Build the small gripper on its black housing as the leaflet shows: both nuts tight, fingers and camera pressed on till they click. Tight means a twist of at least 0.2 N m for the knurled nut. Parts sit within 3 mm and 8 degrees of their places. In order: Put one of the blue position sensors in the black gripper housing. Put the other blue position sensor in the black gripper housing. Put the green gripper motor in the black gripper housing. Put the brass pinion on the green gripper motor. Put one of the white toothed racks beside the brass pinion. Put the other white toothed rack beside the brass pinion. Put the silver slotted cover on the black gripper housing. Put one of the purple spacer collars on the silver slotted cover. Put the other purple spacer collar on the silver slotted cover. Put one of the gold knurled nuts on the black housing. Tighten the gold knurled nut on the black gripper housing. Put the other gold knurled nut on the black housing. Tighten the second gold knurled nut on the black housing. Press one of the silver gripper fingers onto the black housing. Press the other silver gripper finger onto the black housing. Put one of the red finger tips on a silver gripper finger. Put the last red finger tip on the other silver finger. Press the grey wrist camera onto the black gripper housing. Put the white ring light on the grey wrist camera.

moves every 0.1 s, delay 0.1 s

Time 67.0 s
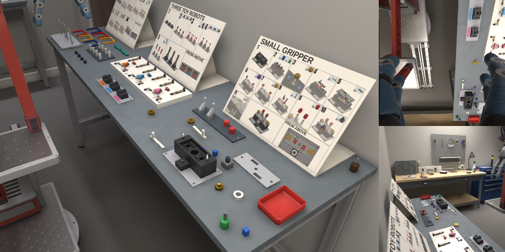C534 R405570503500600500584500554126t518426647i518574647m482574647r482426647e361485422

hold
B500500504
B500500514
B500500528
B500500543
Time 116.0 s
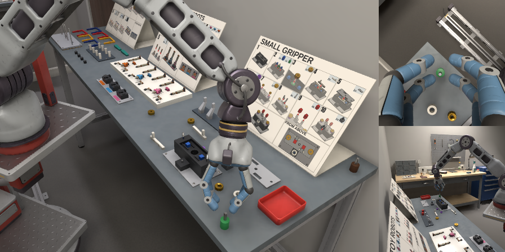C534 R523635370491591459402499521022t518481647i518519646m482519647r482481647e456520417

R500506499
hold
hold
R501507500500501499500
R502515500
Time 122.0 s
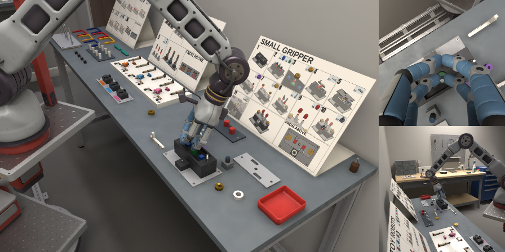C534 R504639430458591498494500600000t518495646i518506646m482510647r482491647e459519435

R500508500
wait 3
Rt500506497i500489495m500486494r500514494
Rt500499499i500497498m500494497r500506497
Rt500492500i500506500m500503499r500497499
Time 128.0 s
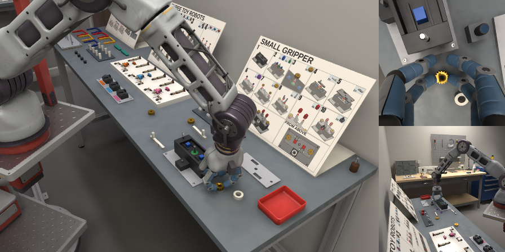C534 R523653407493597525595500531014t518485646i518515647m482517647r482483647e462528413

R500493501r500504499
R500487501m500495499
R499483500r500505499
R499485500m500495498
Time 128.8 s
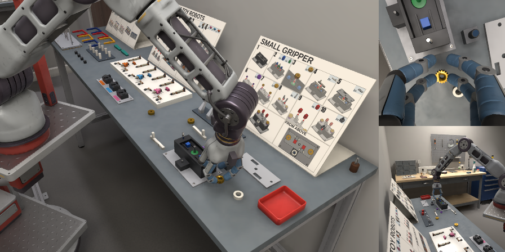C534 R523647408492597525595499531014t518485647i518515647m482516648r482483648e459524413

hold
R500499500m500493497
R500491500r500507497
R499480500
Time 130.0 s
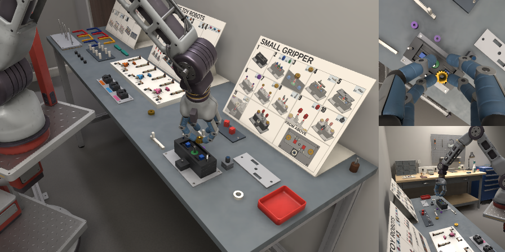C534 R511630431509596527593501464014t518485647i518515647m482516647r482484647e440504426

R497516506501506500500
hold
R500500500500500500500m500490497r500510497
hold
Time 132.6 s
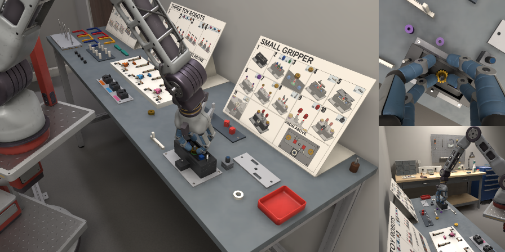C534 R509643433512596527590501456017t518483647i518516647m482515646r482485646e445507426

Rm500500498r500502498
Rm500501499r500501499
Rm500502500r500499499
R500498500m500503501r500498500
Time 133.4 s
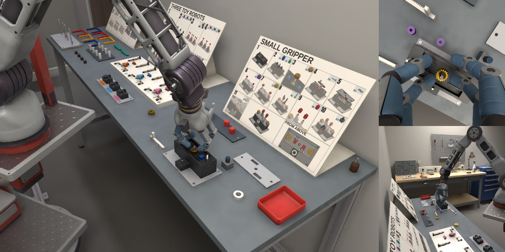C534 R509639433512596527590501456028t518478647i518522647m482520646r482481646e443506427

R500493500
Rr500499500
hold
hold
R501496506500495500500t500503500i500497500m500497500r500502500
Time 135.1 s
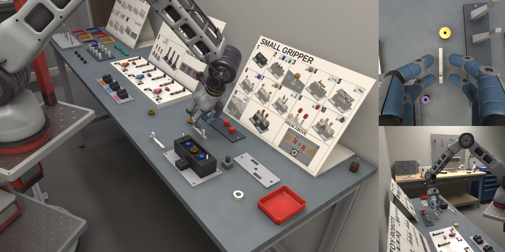C534 R514642466479591536586500551022t518481647i518519647m482519647r482481646e459519441

hold
R500507498500501500500
R500514497
R499519498500501501500
R499517500
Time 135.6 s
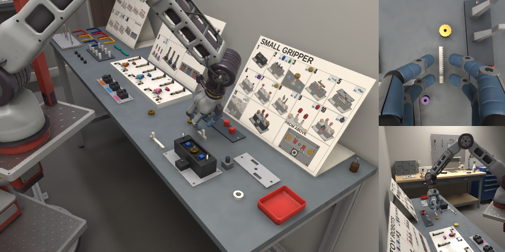C534 R514645465479591537587500550022t518481647i518519647m482519647r482481646e460521440

R500512500
hold
hold
hold
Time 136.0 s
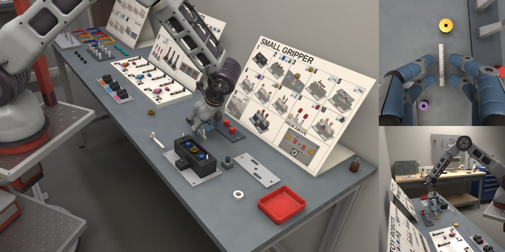C534 R514650465479591537587500549022t518481647i518519647m482519647r482481646e462523440

Rt500504500i500497500m500497500r500503500
Rt500506500i500495500m500495500r500505500
Rt500506500i500495500
Rt500506500i500495500m500495500r500505500
Rt500506500i500495500m500495500r500505500
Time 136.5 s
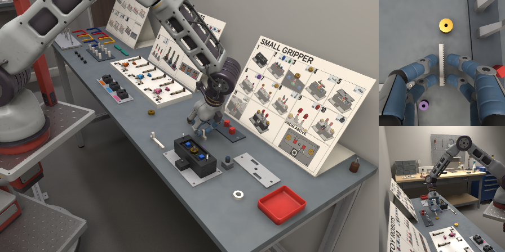C534 R514650465479591537587500549011t518487647i518514647m482515647r482485646e462523440

Rt500506500i500495500m500495500r500505500
Rt500506500i500495500m500495500r500505500
Ri500495500m500495500r500505500
R500496500i500495500m500500499r500500499
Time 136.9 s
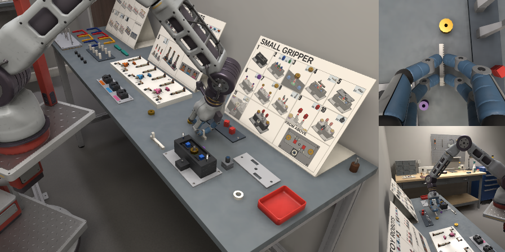C534 R514650465479591537587500549000t518494647i518509647m482510647r482489647e462523440

R500489500t500505497i500492496m500491496r500508496
R500483500t500513493i500482490m500480490r500519490
R500481500t500520487i500473482m500471483r500529483
R500486500t500521487i500471481m500469481r500532481
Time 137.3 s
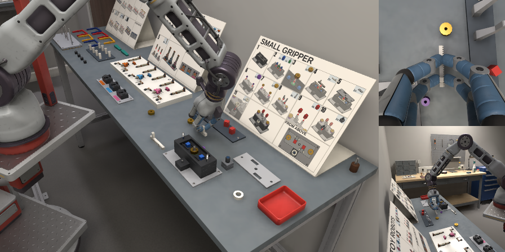C534 R514645465479591537587500550000t518496646i518506646m482509646r482490646e460521440

R500493500
Rr500531482
hold
R500500500
R500495500
R500487500
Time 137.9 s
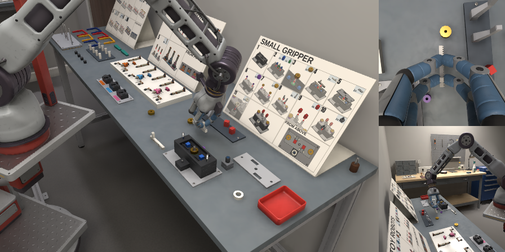C534 R514642465479591537587500549000t518497646i518506646m482508646r482491646e459519440

R499476495
R497465487501500500500
R494465472502499500500
R490477456503498501500
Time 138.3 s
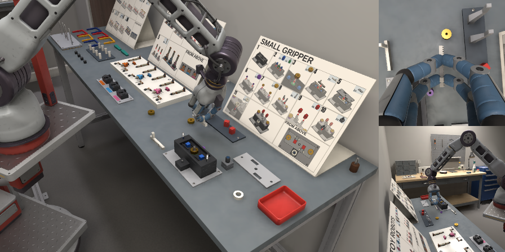C534 R513633463479590537587500549000t518497646i518506646m482508646r482491646e454515439

R488491443504497502500
R487497439504497503500
R488503442504497502500
R489509448503497502500
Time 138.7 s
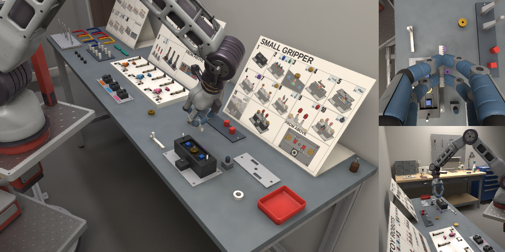C534 R509627442476588541585499552000t518497646i518506646m482508646r482491646e451512427

R492515461502498502500
R496519479
R498516493
R499509499
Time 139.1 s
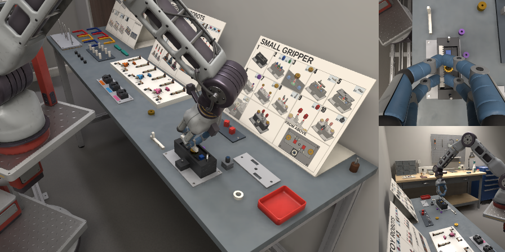C534 R505632426473586544584499554000t518497646i518506646m482508646r482491646e453516418

hold
hold
hold
R502504501
R503508502
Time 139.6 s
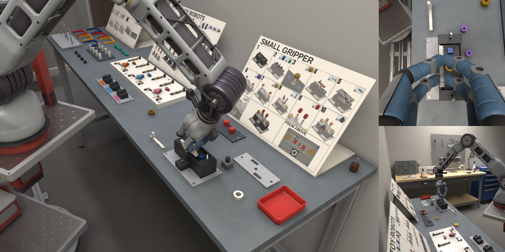C534 R505634426473586543584499554000t518497646i518506646m482508646r482491646e454517417

R503509501501500500500
R501507501
hold
hold
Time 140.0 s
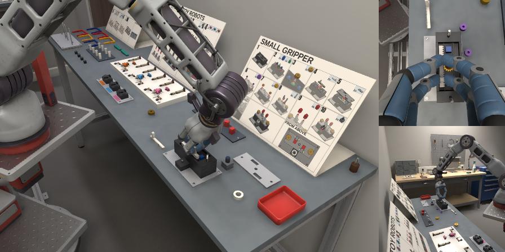C534 R506637426473586544584499554000t518497646i518506646m482508646r482491646e456519417

hold
R499502499
R498503498
R498504498
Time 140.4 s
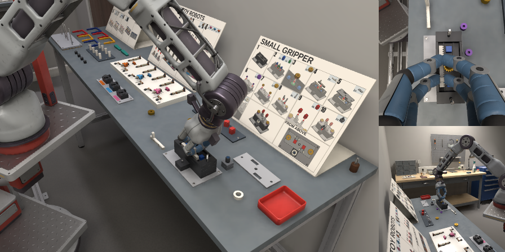C534 R506638426473586544584499554000t518497646i518506646m482508646r482491646e456519417

R499504499
R500503500
R500502500
hold
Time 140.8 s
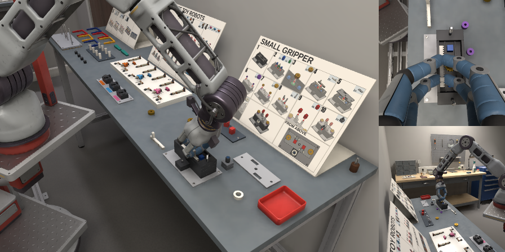C534 R505639426473586544584499555000t518497646i518506646m482509646r482491646e456520417

hold
R500500500
hold
Ri500472482m500470482r500530482
Rt500513492i500480488m500478488r500522488
Rt500499498i500496496m500494496r500506496
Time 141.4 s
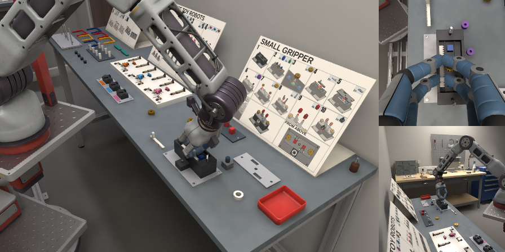C534 R506640426473586544584499555000t518497646i518506646m482509646r482491646e456520417

Rt500489501i500508501m500506501r500494501
Rt500489502i500510502m500507501r500493501
Rt500491501i500509502m500507501r500492501
Rr500496500
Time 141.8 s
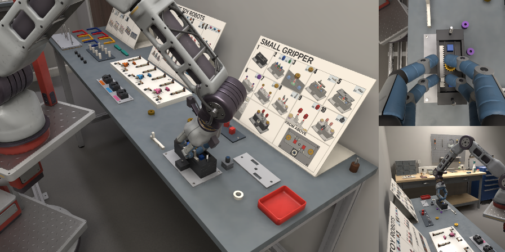C534 R505640426473586544584499554011t518486647i518513646m482514647r482486646e456520417

Rt500499500m500501500r500499500
R500499500
R500494500
R500489500
R500486500
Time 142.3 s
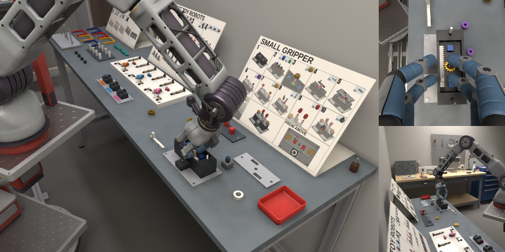C534 R505639426473586544584499554016t518484647i518516647m482516647r482484646e456520417

R500487500
R500491500
hold
hold
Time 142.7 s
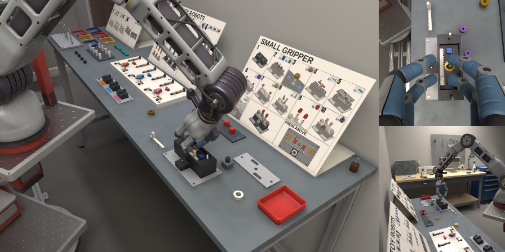C534 R505634426473586544584499555016t518484647i518516647m482516647r482484646e454517417

hold
R496495505t500497500i500503500m500503500r500497500
R490491512
R478491524501499501500
R469496535502499502500
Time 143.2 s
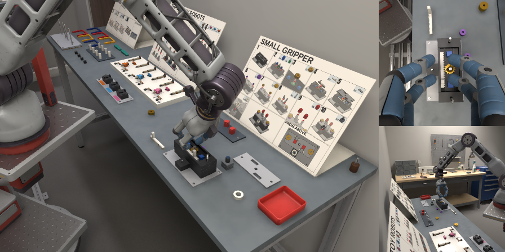C534 R504632428473586544584499554020t518482647i518518647m482518647r482482646e452515419

R461499543502499502500
R459500546502499502500
R457500547502498502500
R459502546502498502500
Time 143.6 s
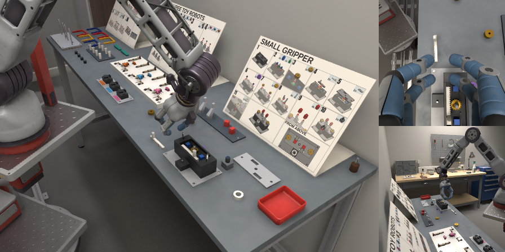C534 R489631444470584545583499556022t518481647i518519647m482519647r482481647e445507427

R465512539502499502500
R473523530
R484527518
R493523508501500500500
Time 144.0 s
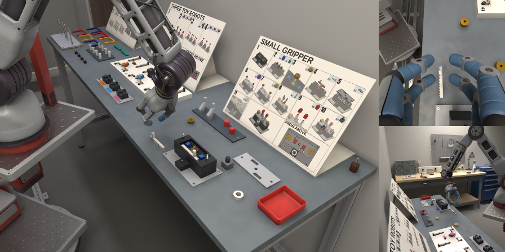C534 R474635460467582546582500557022t518481647i518519647m482519647r482481647e442505434

R499514501
hold
hold
R500507498500499500500
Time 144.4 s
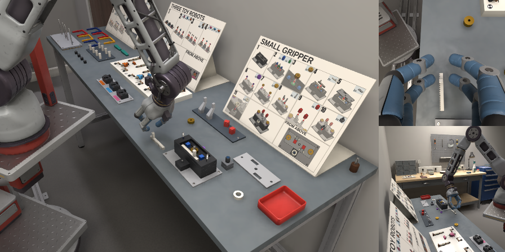C534 R472642462467582547582500557022t518481647i518519647m482519647r482481647e446507435

R500514497500498500500
R501519497
R500517499
R500512500
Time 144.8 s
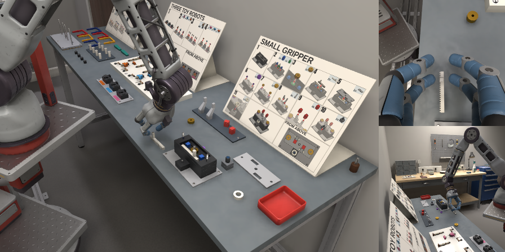C534 R472646461466582547581500559022t518481647i518519647m482519647r482481647e450510434

hold
hold
hold
Rt500504500i500496500m500496500r500503500
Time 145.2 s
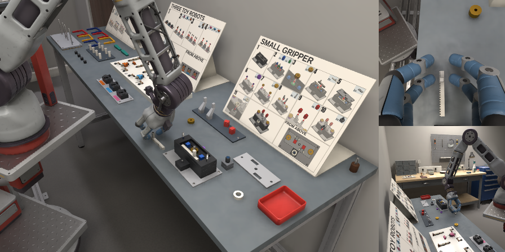C534 R472649461466582547581500559022t518481647i518519647m482519647r482481647e452512434

Rt500505500i500495500m500495500r500505500
Rt500505500i500495500m500494500
Rt500505500i500495500m500494500r500505500
Rt500505500i500495500m500494500r500505500
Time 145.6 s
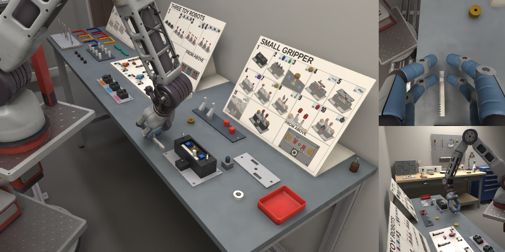C534 R472649461466582547581500559012t518486647i518514647m482514647r482485647e452512434

Rt500505500i500495500m500494500r500505500
Rt500505500i500495500m500494500r500505500
Rt500505500i500495500m500499500r500501500
R500496500t500502500m500497499r500502499
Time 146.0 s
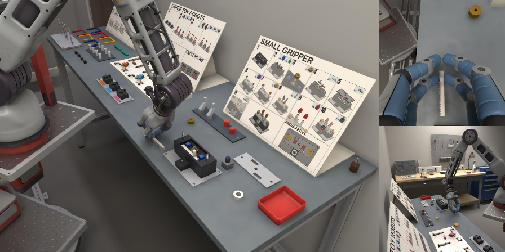C534 R472649461467582547581500559000t518493647i518509647m482509648r482489647e452512434

R500489500t500505497i500492496m500489495r500510496
R500483500t500512493i500482490m500478489r500521490
R500482500t500519488i500472482m500469481r500531482
R500486500t500520488i500472481m500468479r500532480
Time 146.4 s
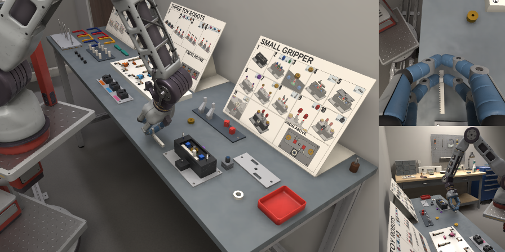C534 R473644461467582547581500558000t518495646i518506646m482508647r482490647e449510434

R500493500i500472482m500468480r500532481
R500498500
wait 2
R500491500
R501479499
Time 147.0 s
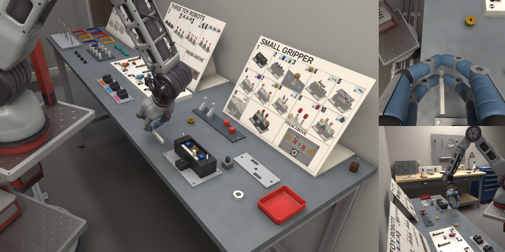C534 R472642461467582547581500559000t518496645i518505645m482507646r482490646e446508434

R506463496
R514456491
R531464481501501500500
R546480471501502501500
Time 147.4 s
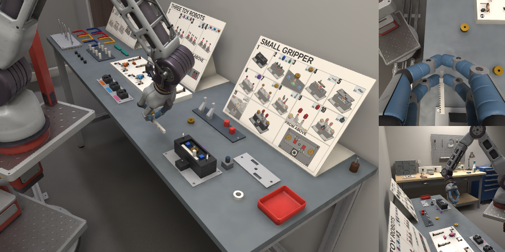C534 R475629459467582547581500558000t518496645i518505645m482507646r482490646e438502434

R555494466501502501500
R555500466502502501500
R549512470
R539521476501502500500
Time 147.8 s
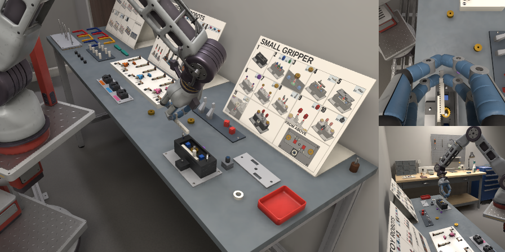C534 R495624447467581549583499556000t518496645i518505645m482507646r482490646e447509427

R523526486
R510524494
R502515499
hold
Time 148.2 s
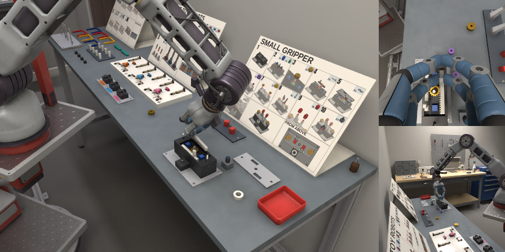C534 R506633440468580550584499555000t518496645i518505645m482507646r482490646e457519423

hold
hold
R500504501499500501500
R500508501499500502500
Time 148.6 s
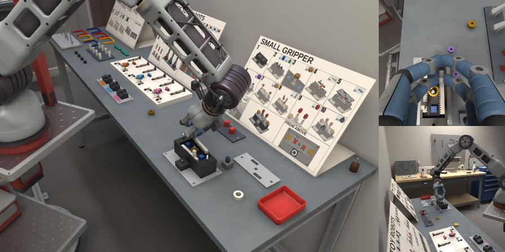C534 R506634440468580550584499555000t518496645i518505645m482507646r482490646e457520423

R500510501499500502500
R500507500
R500504500
hold
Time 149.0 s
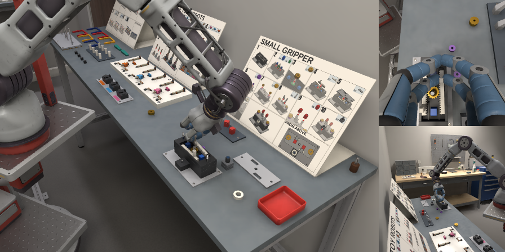C534 R506637441466580549584501555000t518496645i518505645m482507646r482490646e459522423

hold
R501501500
R501502501
R501503501
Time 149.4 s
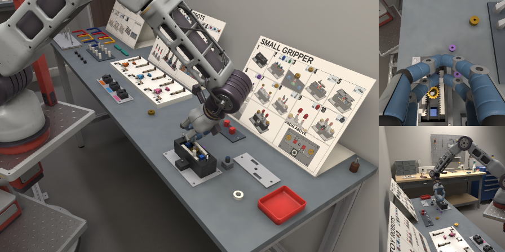C534 R507638441466580549584501555000t518496645i518505645m482507646r482490646e460522423

R500503500
R500503500
R500503500
hold
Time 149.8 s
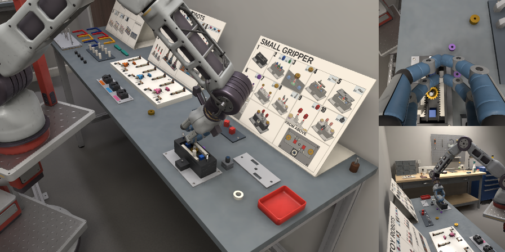C534 R507639441466580549584501555000t518496645i518505645m482507646r482490646e460523423

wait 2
R500500500t500516491i500475485m500472483r500529484
Rt500506496i500488493m500485492r500516492
Rt500493500i500504499m500502498r500500498
Rt500489501i500511501m500508500r500494500
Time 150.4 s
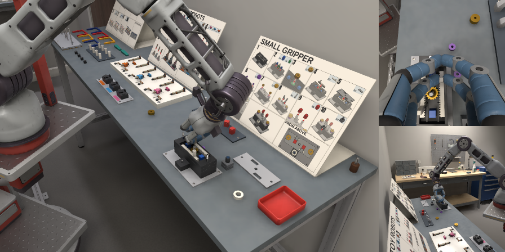C534 R507639441466580549584501555000t518494645i518505645m482508647r482490646e460523423

Rm500509500r500494500
Rm500508501r500494501
Ri500503501m500503501r500498501
hold
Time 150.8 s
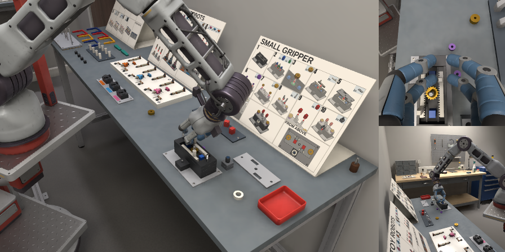C534 R507639441466580549584501555015t518484646i518515646m482517646r482484646e460523423

R500497500m500499500
R499491500
R499486500
R500485500
